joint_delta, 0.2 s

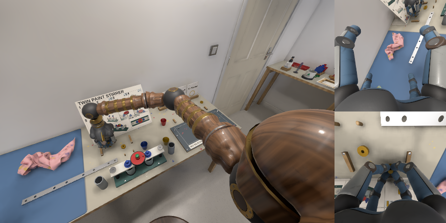R joints 14 78 -96 81 79 -82 24, 701 67 37, 0 0 -100, 71 71 0, 11, tips 0 -14 178, 15 0 178, 0 17 178, -16 1 178. L joints 104 55 -63 116 -79 79 -117, 556 537 310, 66 -53 -54, -56 -82 12, 195, tips 0 110 179, 110 0 179, 0 -110 179, -110 0 179. Torso joints 324. Base. Camera 109 -36 754, 64 -35 -68, -48 -88 0

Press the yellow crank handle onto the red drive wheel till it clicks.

R500500500500500500500489t500522485i465500474m499467476r533499475 Li500500500m500500500r500500500 B500500500
